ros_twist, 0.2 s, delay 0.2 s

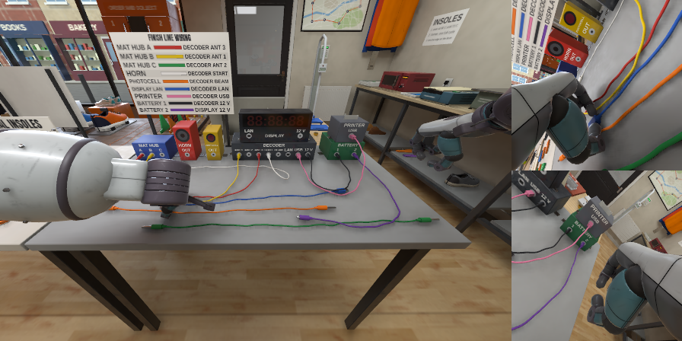R 698 -501 145, 10 -26 -96, 100 0 10, 5, tips 24 40 133, 26 77 136, 9 54 93. L 659 276 5, 4 49 -87, -99 -12 -11, 5, tips 23 -41 131, 26 -79 135, 9 -55 93. Base. Head 0 33. Camera 267 0 398, 84 0 -55, 0 -100 0

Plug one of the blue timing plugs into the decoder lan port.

right_twist: {linear: {x: 0.000, y: 0.000, z: 0.000}, angular: {x: 0.00, y: 0.00, z: 0.00}}
right_gripper: {position: 0.005}
right_thumb: {thumb_x: 0.000, thumb_y: 0.000, thumb_z: 0.000}
right_index: {index_x: 0.000, index_y: 0.000, index_z: 0.000}
right_middle: {middle_x: 0.000, middle_y: 0.000, middle_z: 0.000}
left_twist: {linear: {x: 0.000, y: 0.000, z: 0.000}, angular: {x: 0.00, y: 0.00, z: 0.00}}
left_gripper: {position: 0.003}
left_thumb: {thumb_x: -0.001, thumb_y: -0.009, thumb_z: 0.001}
left_index: {index_x: 0.000, index_y: 0.000, index_z: 0.000}
left_middle: {middle_x: 0.000, middle_y: 0.000, middle_z: 0.000}
cmd_vel: {linear: {x: 0.000, y: 0.000}, angular: {z: 0.00}}
head: {pan: 0.00, tilt: 0.00}
